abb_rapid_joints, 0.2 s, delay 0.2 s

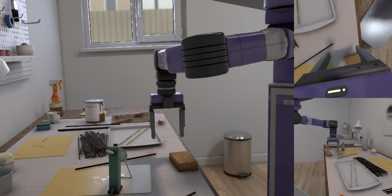R joints 6 86 95 127 -84 -88 0, 482 -351 81, 0 -1 -100, -73 68 -1, 90. Torso joints 328. Camera 1323 299 369, -74 -65 -15, -66 75 -4
MoveAbsJ [5.9,86.2,95.0,127.0,-83.6,-88.0,0.1], vmax, fine, tool0;
g_MoveTo 90.2;
Set_torso [328.3];

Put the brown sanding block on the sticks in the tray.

MoveAbsJ [-8.2,86.1,98.4,135.4,-81.0,-86.8,-0.5], vmax, fine, tool0;
